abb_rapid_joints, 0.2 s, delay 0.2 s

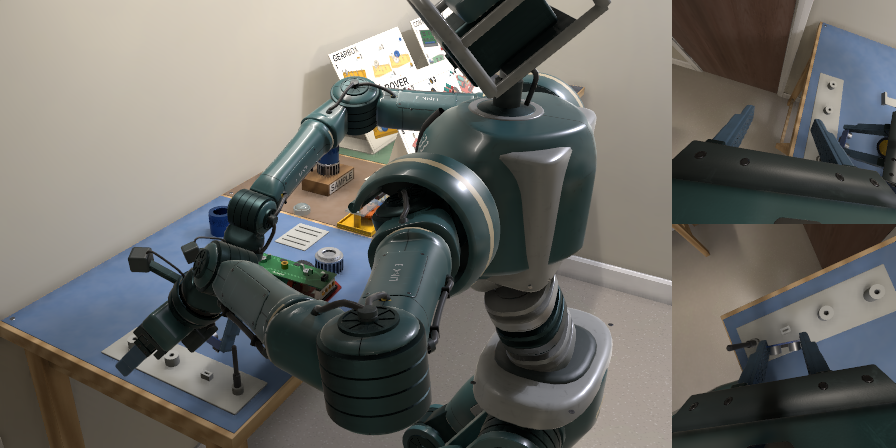R joints 94 -16 -109 76 -88 46 14, 375 252 73, 8 43 -90, 98 -18 0, 43. L joints 70 114 -80 143 -124 47 50, 352 406 165, 66 7 -75, 9 -100 -1, 80. Torso joints 367. Base. Camera -257 911 745, 47 -75 -47, -85 -52 0
T_ROB_R: MoveAbsJ [93.9,-16.4,-109.2,76.2,-87.8,45.9,14.4], vmax, fine, tool0;
T_ROB_R: g_MoveTo 42.8;
T_ROB_L: MoveAbsJ [69.5,114.2,-79.7,142.9,-123.7,46.9,50.3], vmax, fine, tool0;
T_ROB_L: g_MoveTo 79.9;
Set_torso [367.1];
Set_base [0.0,0.0,0.0];

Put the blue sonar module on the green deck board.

T_ROB_R: MoveAbsJ [110.4,-8.9,-111.2,102.4,-96.6,54.0,70.2], vmax, fine, tool0;
T_ROB_R: g_MoveTo 33.6;
T_ROB_L: MoveAbsJ [69.5,114.2,-79.9,143.1,-124.2,46.8,50.6], vmax, fine, tool0;
Set_base [-0.1,-0.1,0.0];
